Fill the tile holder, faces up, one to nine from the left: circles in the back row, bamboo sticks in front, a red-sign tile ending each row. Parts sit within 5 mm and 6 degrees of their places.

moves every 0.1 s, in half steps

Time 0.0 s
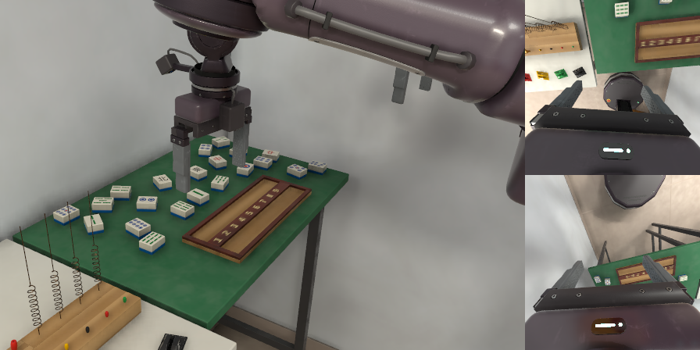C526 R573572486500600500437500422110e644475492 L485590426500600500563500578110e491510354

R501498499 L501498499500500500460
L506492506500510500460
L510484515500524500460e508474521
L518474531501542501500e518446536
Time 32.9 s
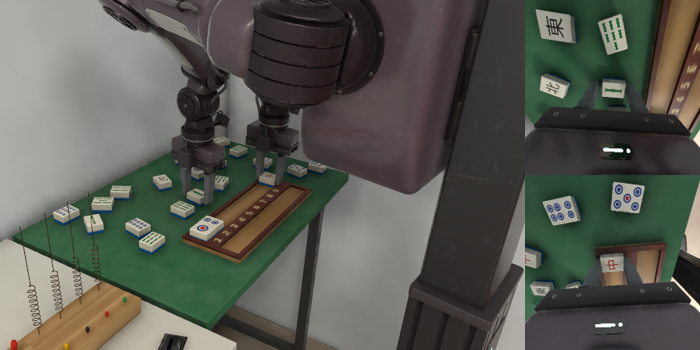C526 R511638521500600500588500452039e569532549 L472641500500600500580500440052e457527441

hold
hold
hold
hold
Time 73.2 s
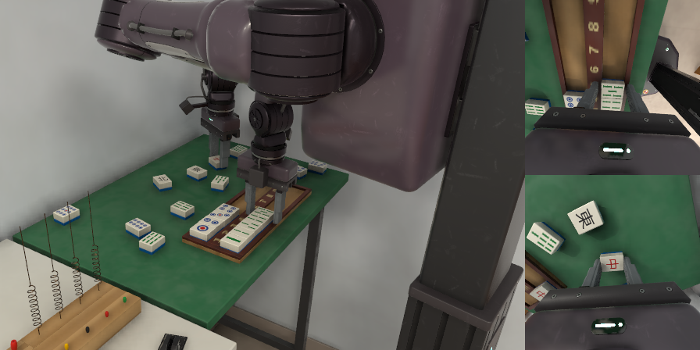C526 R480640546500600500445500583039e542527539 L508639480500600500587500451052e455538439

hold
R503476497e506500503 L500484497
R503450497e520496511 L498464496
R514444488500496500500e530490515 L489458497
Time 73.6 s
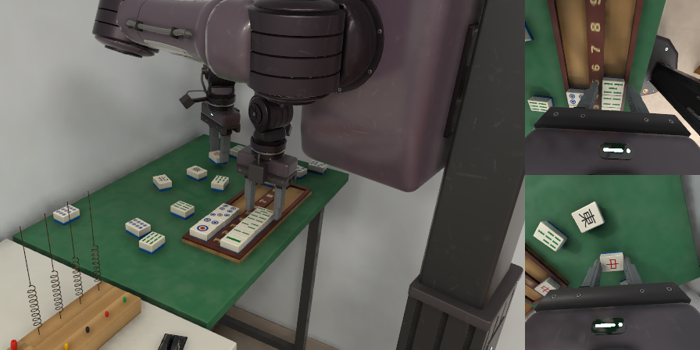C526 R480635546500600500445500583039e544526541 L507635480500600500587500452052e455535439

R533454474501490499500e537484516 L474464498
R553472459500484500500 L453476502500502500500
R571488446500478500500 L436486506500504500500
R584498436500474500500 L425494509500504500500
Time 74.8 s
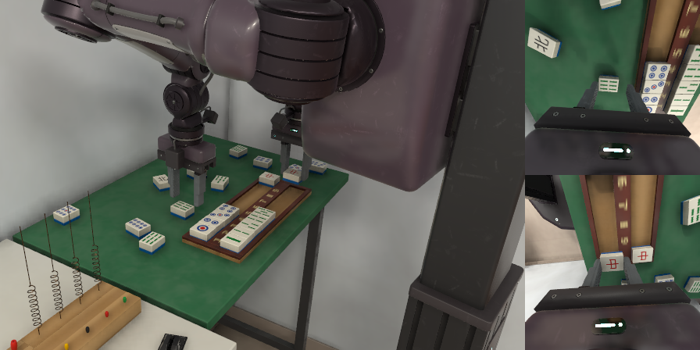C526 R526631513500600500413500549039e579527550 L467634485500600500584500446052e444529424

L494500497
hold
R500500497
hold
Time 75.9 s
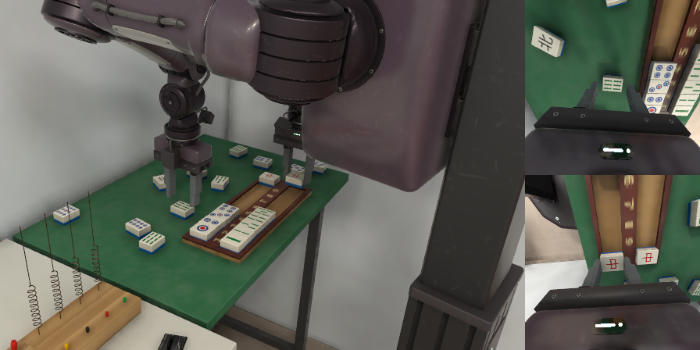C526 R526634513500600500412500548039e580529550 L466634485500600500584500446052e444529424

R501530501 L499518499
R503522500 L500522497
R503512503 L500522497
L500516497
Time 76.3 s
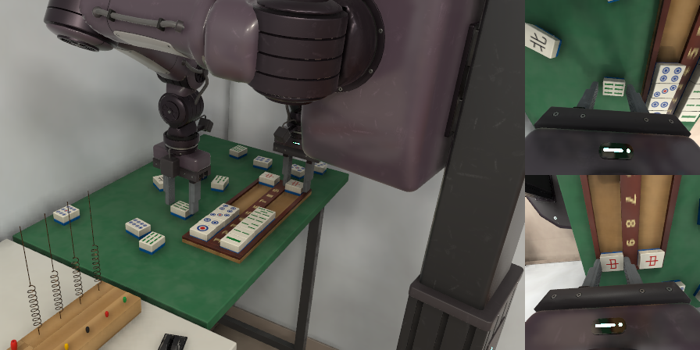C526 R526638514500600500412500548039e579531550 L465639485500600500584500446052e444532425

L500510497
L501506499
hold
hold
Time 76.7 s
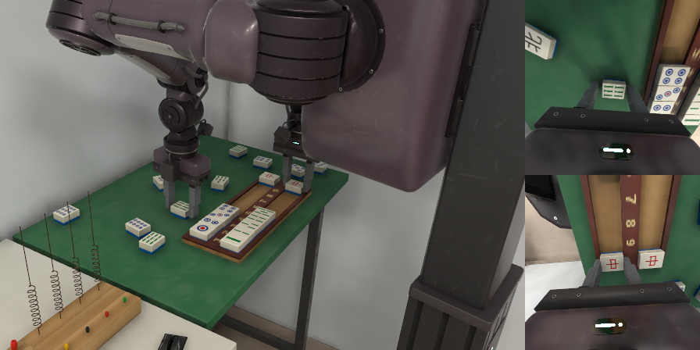C526 R526638514500600500412500548039e579531550 L465641485500600500584500446052e444533425

hold
hold
R501498499500500500500
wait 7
R500498497500500500515 L500498497500500500478
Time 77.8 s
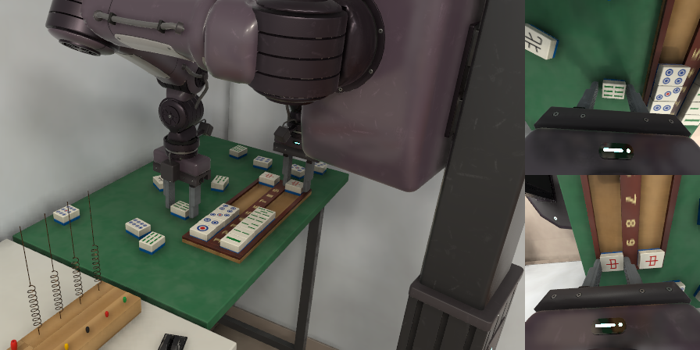C526 R526638514500600499412500548039e579531550 L465641485500600500584500446052e444533425

R500498497500500500513
hold
hold
hold
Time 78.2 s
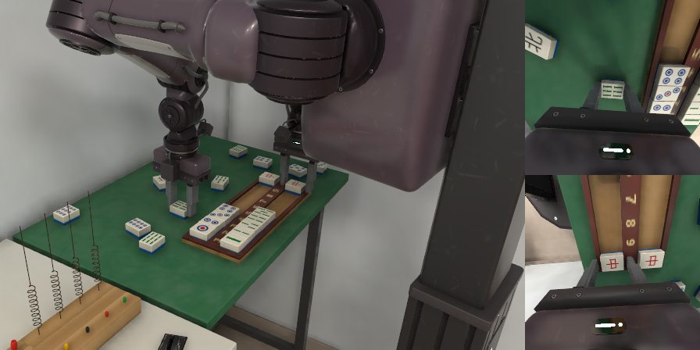C526 R526638514500600499412500548052e579531550 L465641486500600500584500446039e444533425

hold
R501494499 L500492497
R503478500503500500500 L501470499
R498462496503504500500 L500448500500502500500
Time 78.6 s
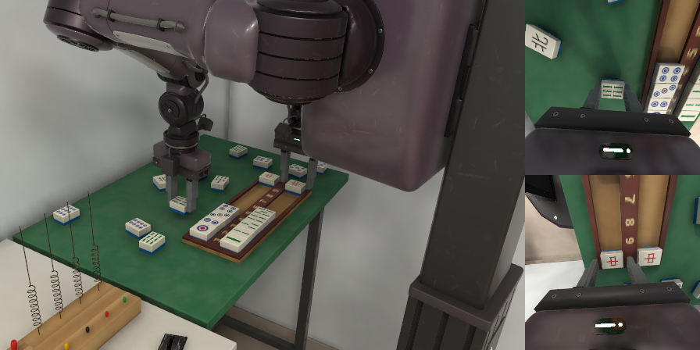C526 R527635514500600500413500548052e580530550 L465637486500600500584500446039e444531425

R481456482500514500500 L493442502
R462462464500524500500 L485444505500502500500
R437478445501538499500 L473428513500504500500
R418494430499552499500 L464408518500506500500e506446497
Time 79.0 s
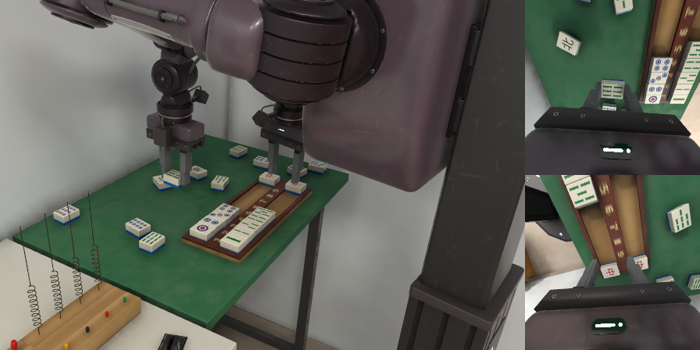C526 R516629505500600500426500568052e569528549 L461621488500600500583500444039e443524423

R409498418500558500500 L459396522500506500500e511438500
R405498414500562500500 L459390522500506500500e518428501
R405498411500564500500 L462386522500506500500e527422507
R405498411501564501500e387504433 L464388521500506500500e537420511
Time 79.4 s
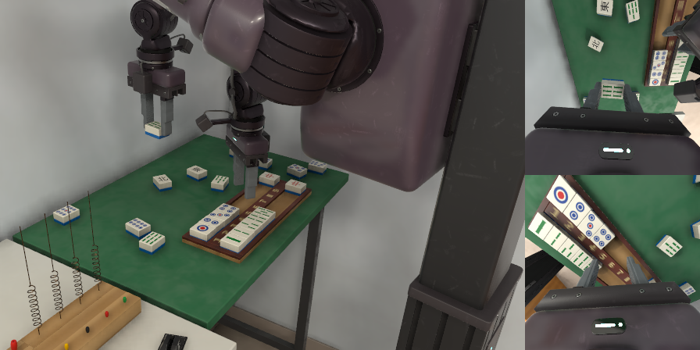C526 R497629489501600500460500592052e541532540 L452600493500600500580500440039e447507422

R405498414500564503500e395498424 L466398520499504501500e538436512
R403498416499562501500e408504417 L469414518500504500500e537450516
R403498416500562500500e415498407 L478438512500504500500e533462515
R406502418501562501500e423488398 L486458509e524478512
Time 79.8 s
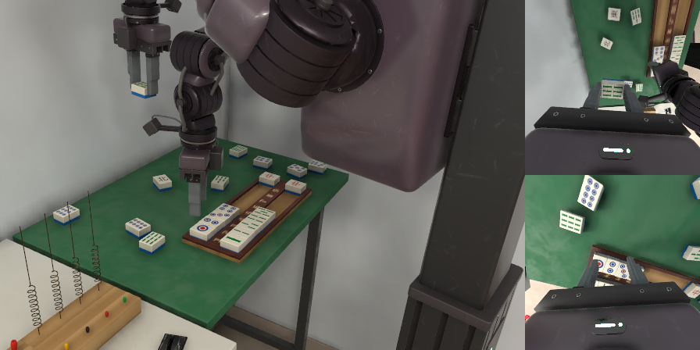C526 R473629468501600500514500599052e520532520 L445580498500600500578500437039e455494423

R415512424500556503500e437504404 L494478503
R427520435500548503500
R448522453500536500500
R467516471499524501500
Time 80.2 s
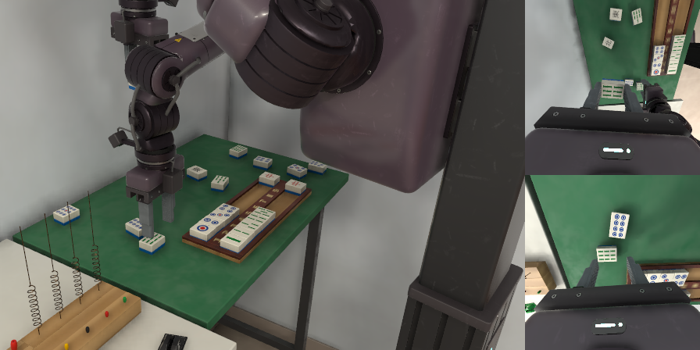C526 R459633456501600500544500590052e509535501 L444579498500600500578500438039e456493424

R487508488
hold
R501498501501500501500
R501498501
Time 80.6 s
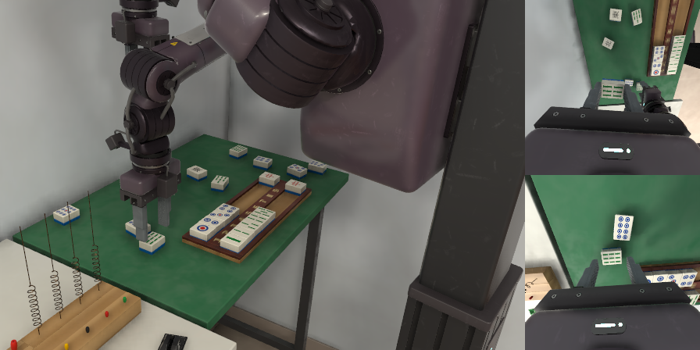C526 R456634454500600500548500588052e508536498 L445579498500600500578500438039e456493424

hold
hold
hold
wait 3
R504498501 L506498500
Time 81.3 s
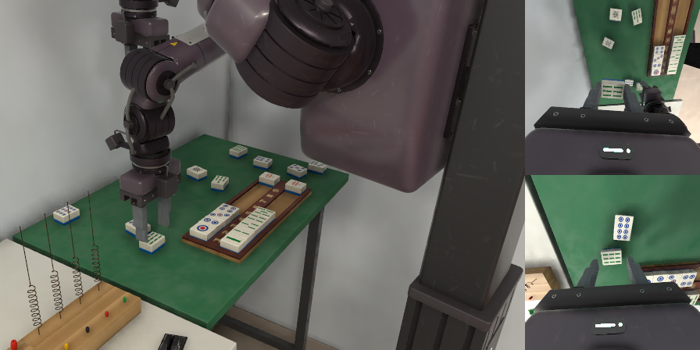C526 R456634454500600500548500588052e508536498 L445579498500600500578500438039e456493424

hold
R503498503
hold
hold
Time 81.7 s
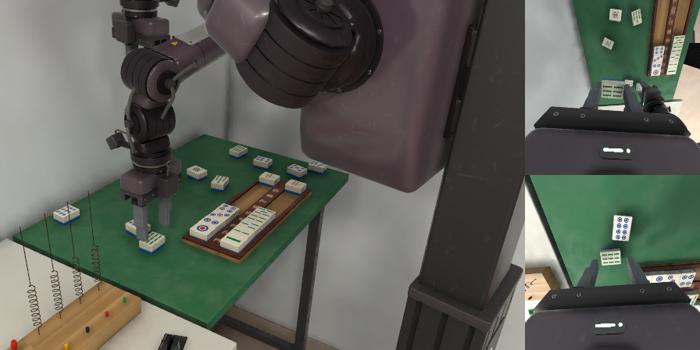C526 R457634454500600500548500588052e508536499 L445579498500600500578500438039e456493424

R501510499
R501518499
R503522497
R504522498
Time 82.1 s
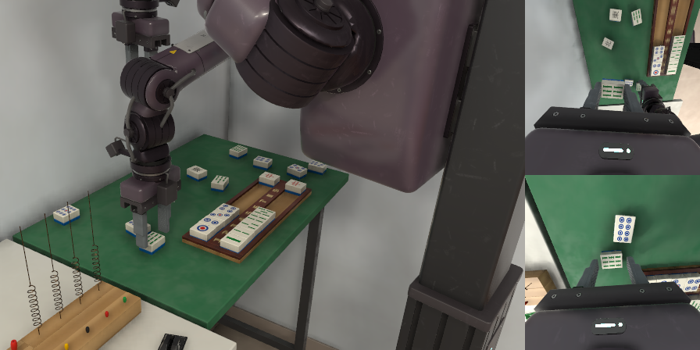C526 R456638454500600500548500588052e508538497 L445579498500600500578500438039e456493424

R503518500
R503510500
R503504500
hold
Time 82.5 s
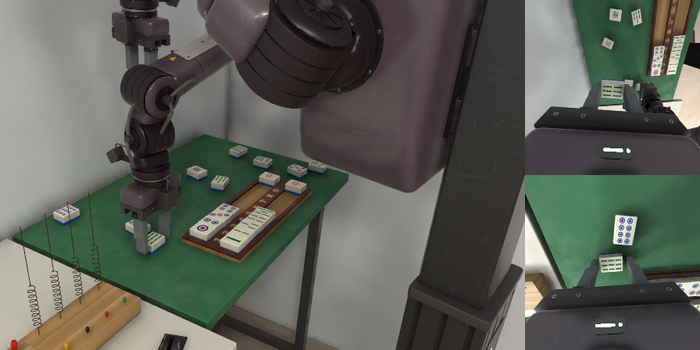C526 R456640454500600500548500588052e508540497 L445579498500600500578500438039e456493424

hold
hold
hold
R503498500500500500478
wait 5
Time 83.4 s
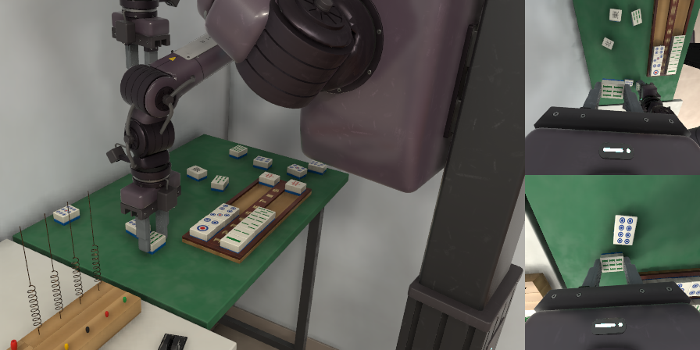C526 R456640454500600500548500588039e508540497 L445579498500600500578500438039e456493424

hold
hold
R503484500
R503458500
R513446507500494500500
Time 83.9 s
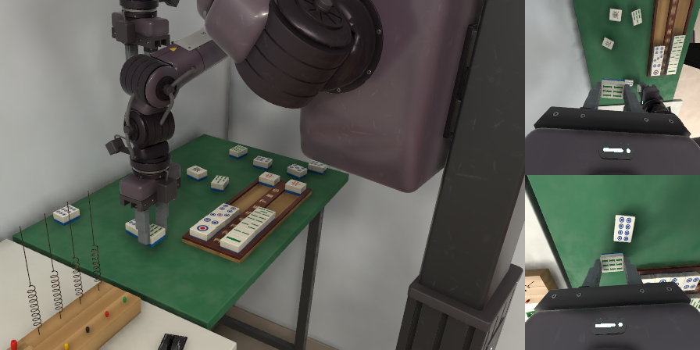C526 R457635454500600500547500588039e508538498 L445579498500600500578500438039e456493424

R529450522500484500500
R549466536500470500500
R570484554500454500500
R585496565499444499500
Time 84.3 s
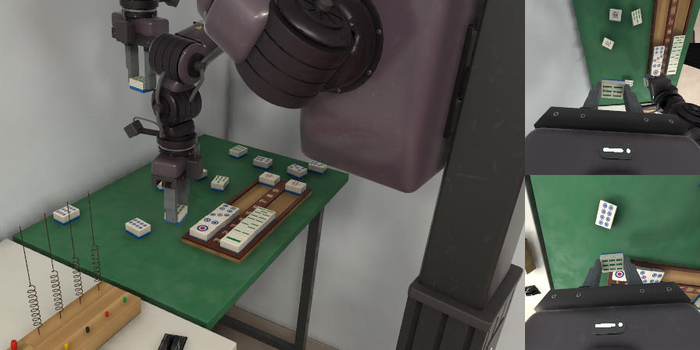C526 R466629462500600500526500596039e513531511 L445579498500600500578500438039e456493424

R591500570499440499500
R595500572501438499500e558464572
R595498572500438500500
R593498570500438500500
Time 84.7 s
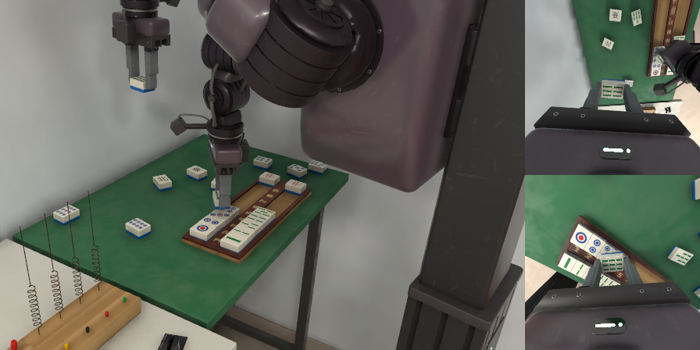C526 R486629478500600500479500598039e527523528 L445579498500600500578500438039e456493424

R595500572501438499500
R593500573501438499500
R593498570500438500500
R589502566500440500500e603500549
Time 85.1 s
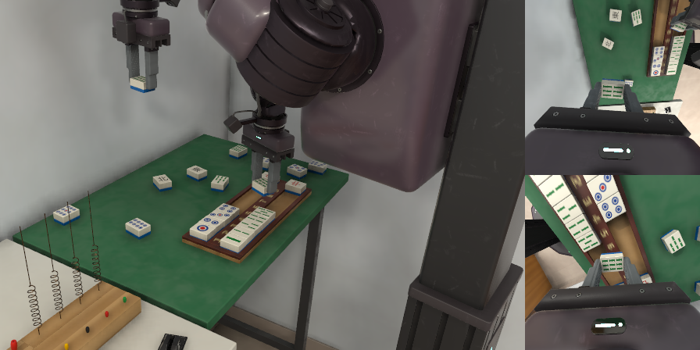C526 R507629494499600500436500577039e547518541 L445579498500600500578500438039e456493424

R580508561501446499500e613534547
R566512550501456499500e603544535
R546510533501468499500e571532518
R527506518501482499500e535514506
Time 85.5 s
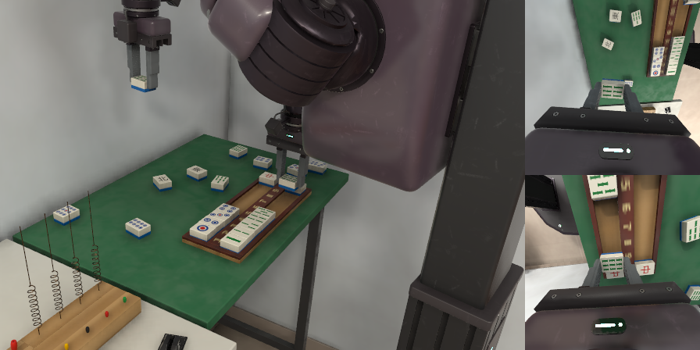C526 R523631506500600500413500550039e569525549 L445579498500600500578500438039e456493424

Re510502501
R499498499500498500500
hold
hold
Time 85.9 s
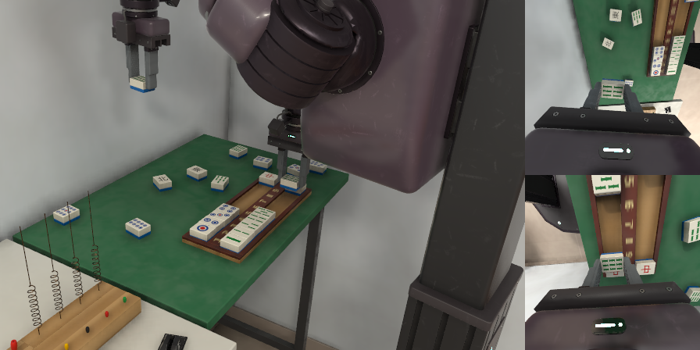C526 R523632506500600500412500548039e570525549 L445579498500600500578500438039e456493424

hold
hold
hold
R498498496 L501500496
hold
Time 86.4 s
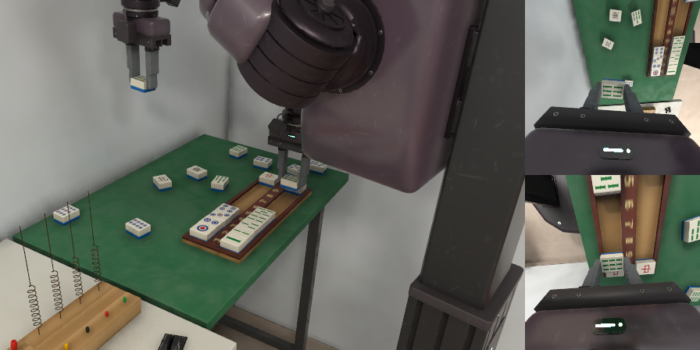C526 R523632506500600500412500548039e570525549 L445579498500600500578500438039e456493424

hold
hold
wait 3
R500506497
R497514497
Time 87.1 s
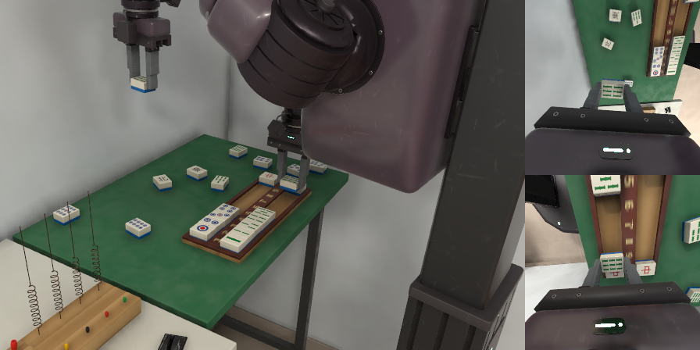C526 R523633506500600500412500548039e570525549 L445579498500600500578500438039e456493424

R499524499
R501530499e489524500
R501522501e503528503
R504512504e511520503
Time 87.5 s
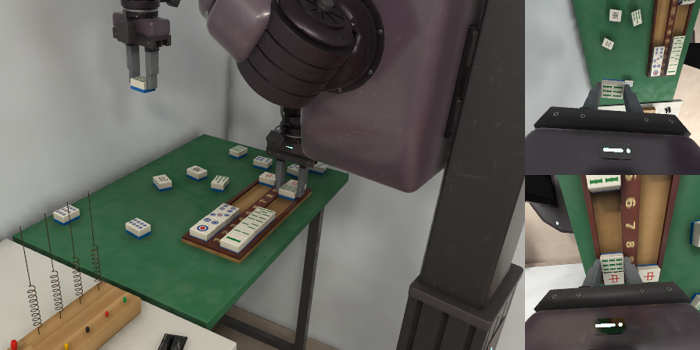C526 R523638507500600500412500548039e569530549 L445579498500600500578500438039e456493424

Re507510504
hold
hold
hold
hold
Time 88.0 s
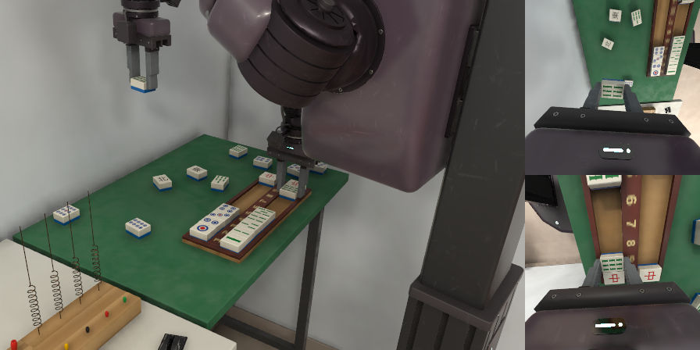C526 R523638507500600500412500548039e570531549 L445579498500600500578500438039e456493424

hold
R501500499500500500515
R501500499500500500513
hold
hold
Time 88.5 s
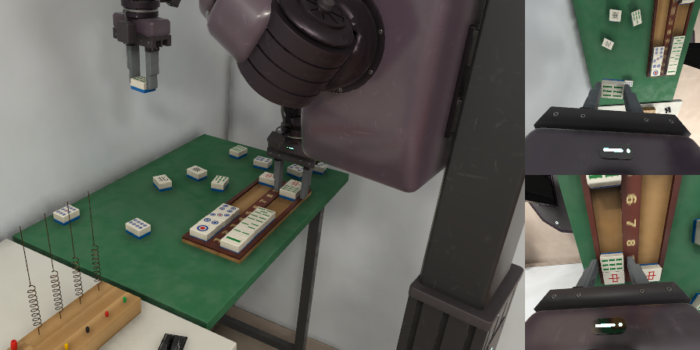C526 R523639507500600500412500548052e571531549 L445579498500600500578500438039e456493424

hold
hold
R500488497 L510506496
R500466497 L527518492500498500500
R496456507501508499500 L546536489500496500500
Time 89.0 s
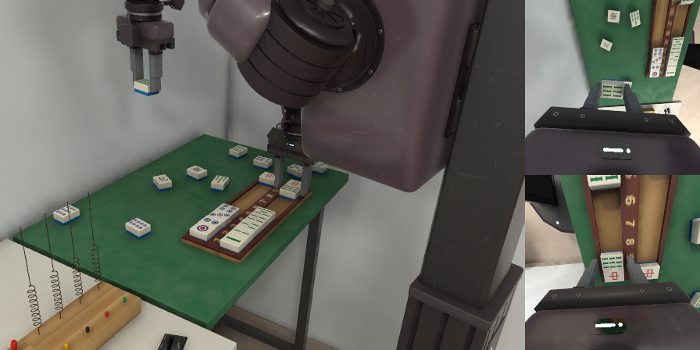C526 R523635508500600500413500548052e572529549 L448581498500600500578500438039e455494424

R488458521500522500500 L566552486500496500500
R475470543500538500500 L582564484500494500500
R465486566500556500500 L590570484501494499500
R456496580500570500500 L592574483501494499500e498532523
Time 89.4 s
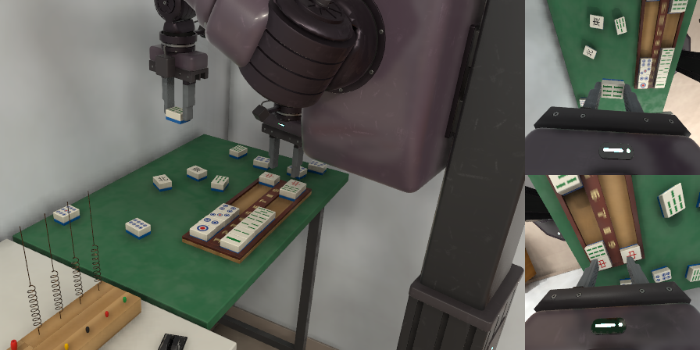C526 R518629517500600500430500571052e575527549 L465595495500600500581500441039e452501425

R454498586500578500500 L592574483500492500500e503536531
R452498587501580499500 L594572483500494500500e508544538
R452498590501580499500 L593572481500494500500e512550542
R452498590501580501500 L593572481500492500500e518550545
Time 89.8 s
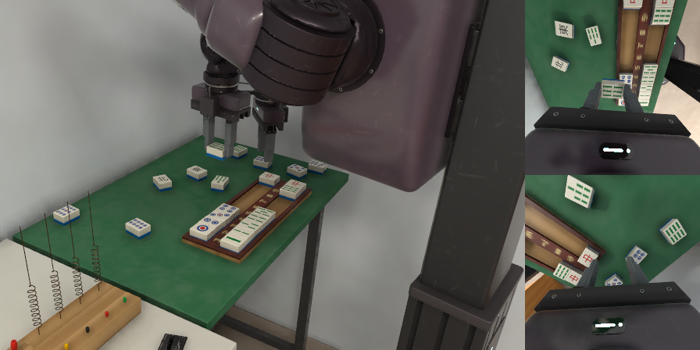C526 R507629537501600499484501599052e572528549 L486612492500600499584500446039e454510433

R451498589501580501500 L593572481501494499500e525552546
R454506583501574501500 L589568483501494499500e528552543
R458516576501568501500 L579560484500494500500e531548540
R467522560501554499500 L563548486500496500500e529542533
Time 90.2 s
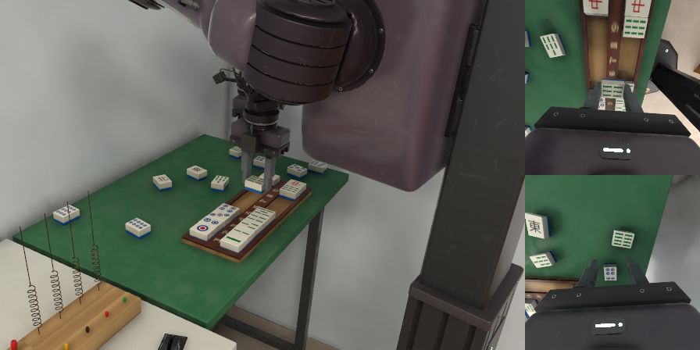C526 R498630555500600499535501594052e564531548 L503625489500600500586500450039e460521443

R477518541503538500500 L545534491e520530522
R486510523501522501500 L527520492501498499500e513516512
R496502507501508501500 L511508494
hold
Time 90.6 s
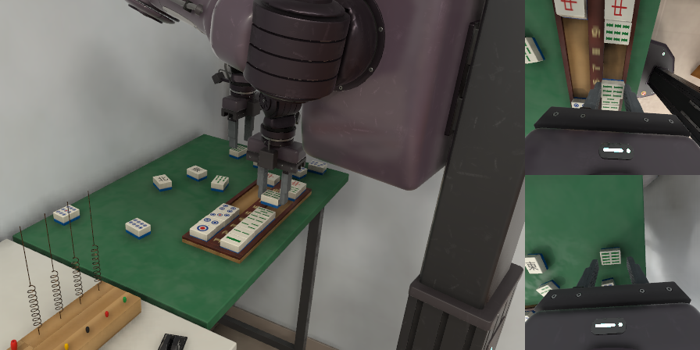C526 R493634563500600499558500581052e559534547 L512633488500600500587500452039e463525446

hold
hold
hold
hold
L497498497
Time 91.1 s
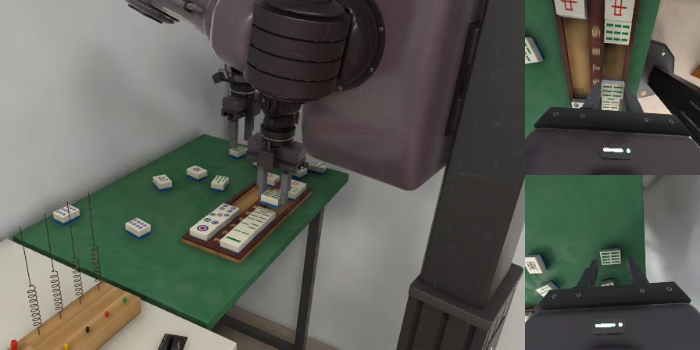C526 R493634563500600500558500581052e559534547 L512632488500600500587500451039e463525446

hold
L498498496
hold
hold
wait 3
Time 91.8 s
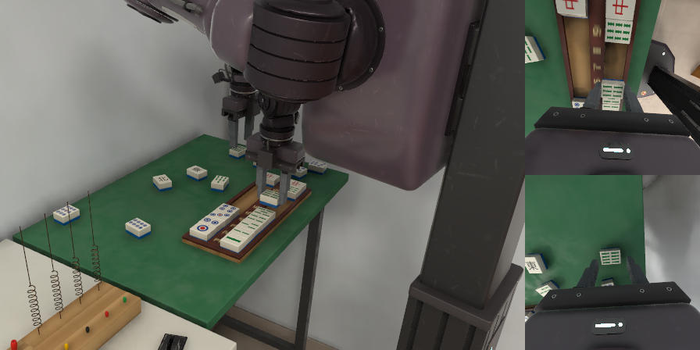C526 R493634563500600500558500581052e559534547 L511632487500600500587500451039e463525446

R498508496 L501506499
R497518494 L503514497
R497522494 L501522496
R498522496 L501528496
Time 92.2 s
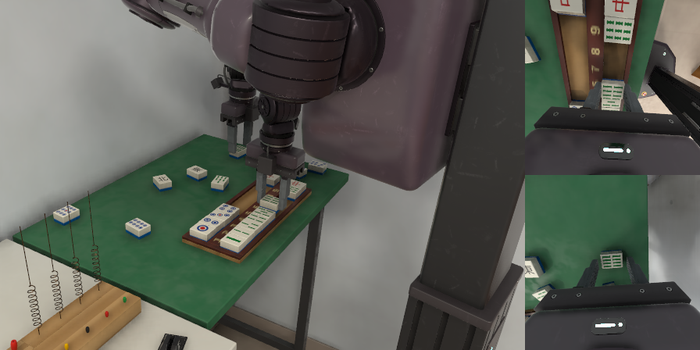C526 R492638563500600500558500581052e557536546 L511636487500600500587500452039e464527447

R500516497 L498524493
R501510499 L496514490
hold
hold
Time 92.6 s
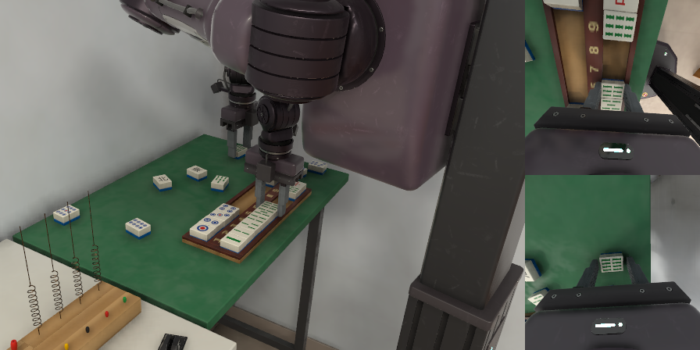C526 R492641563500600500558500581052e557537546 L511639487500600500587500451039e463529447

R500498497
hold
hold
L500498497
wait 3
R501498496500500500478 L500500497500500500514
L500500497500500500513
hold
hold
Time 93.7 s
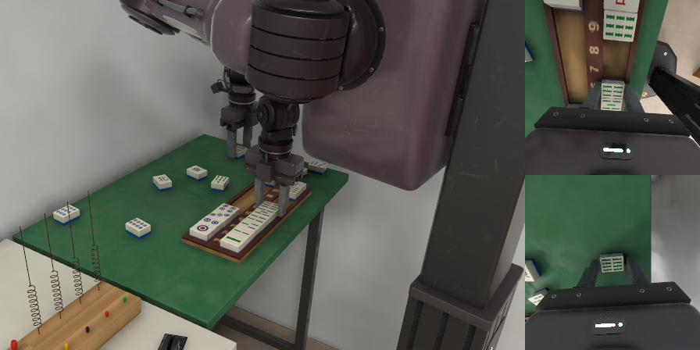C526 R492641563500600500558500581048e557537546 L511639487500600500587500452049e463529447

hold
hold
R501486499 L500490497
R501462499 L501472496
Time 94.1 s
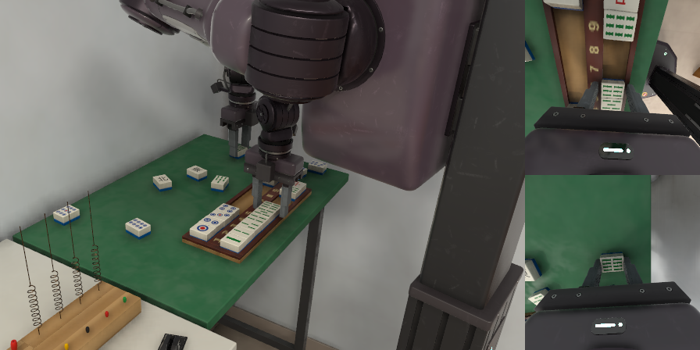C526 R492640563500600500558500581039e557537546 L511638487500600500587500451052e463529446

R501448499 L497458500501506501500
R504456498 L483456514501522501500
R507474498 L465466533500544500500
R501488499 L452484553499568499500e516466507
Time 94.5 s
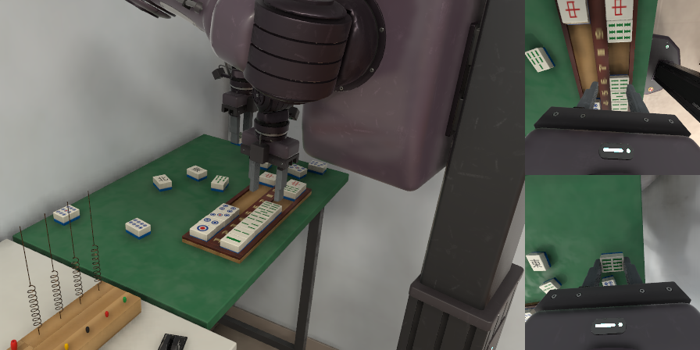C526 R493631563500600500558500581039e560533547 L507630490500600500577500437052e462522445

L441496568500586500500e527470515
L432498576501596501500e536476520
L431502575501596501500e536496523
L438514568500590500500e526530522
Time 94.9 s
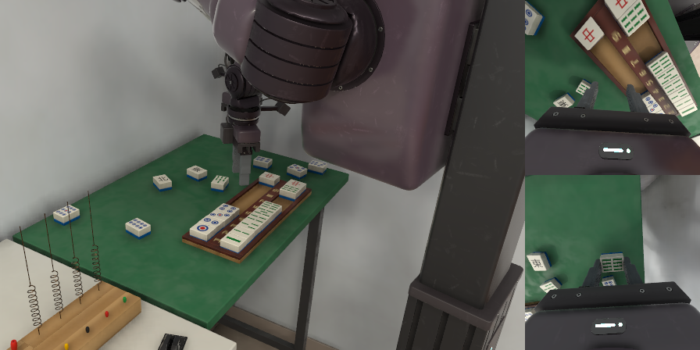C526 R493631563500600500558500581039e559532547 L493630507500600500518500402052e469517449

L449522556500576500500e517550519
L463520539501554501500e513544515
L476514522501534501500e512532511
Le510514507
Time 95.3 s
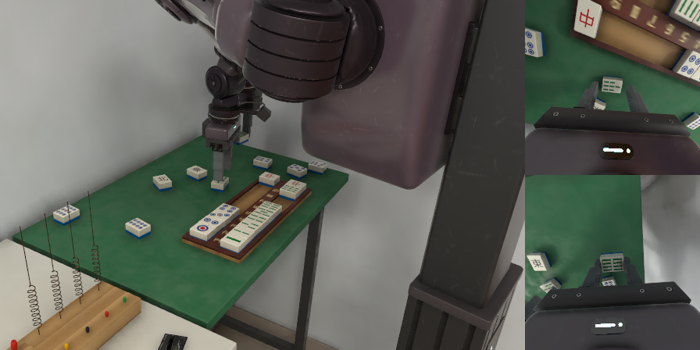C526 R493631563500600500558500581039e559532547 L484634517500600500475500403052e473525452

L500500497
hold
hold
hold
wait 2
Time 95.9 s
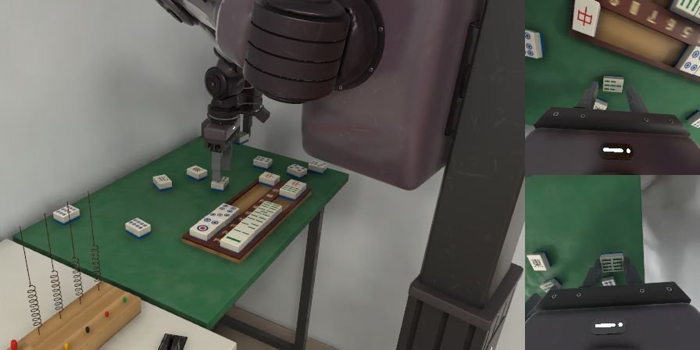C526 R493631563500600500558500581039e559532547 L484634517500600500474500403052e473525453

hold
hold
R503496497 L501498496
hold
L501498496
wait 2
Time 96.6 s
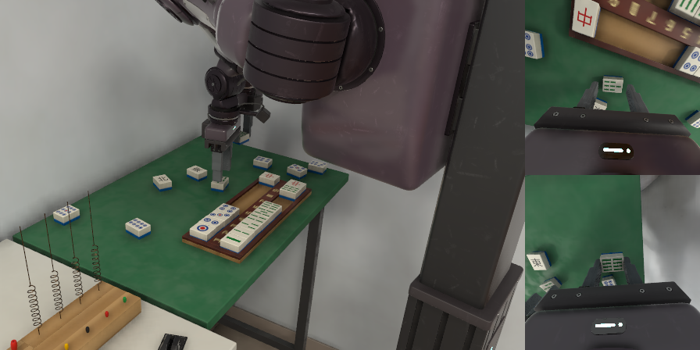C526 R493631563500600500558500581039e560532547 L484634517500600500474500403052e473525453

L497506497500502500500
R501498496 L494516497e502526504
L496522499e502536504
L497522497e504532504
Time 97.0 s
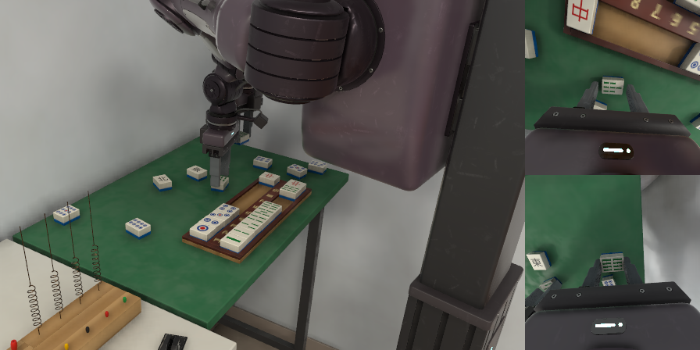C526 R493631563500600500558500581039e560532547 L483639517500600500473499404052e473529453

L500518497e504526504
Re489498497 L501510496e503522500
L501504496e503514503
Le507504501
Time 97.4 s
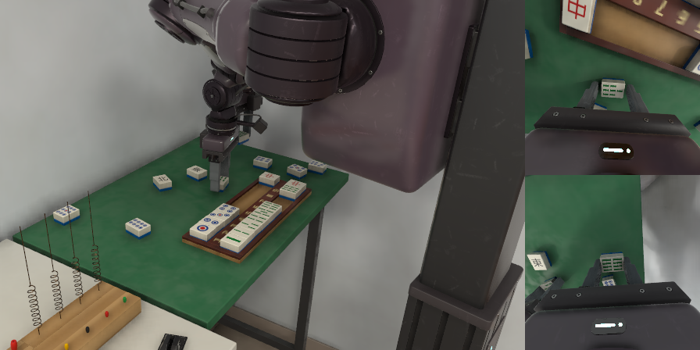C526 R493631563500600500558500581039e560532547 L483641517500600500473499404052e473533453

hold
hold
hold
hold
L500498497501500499478
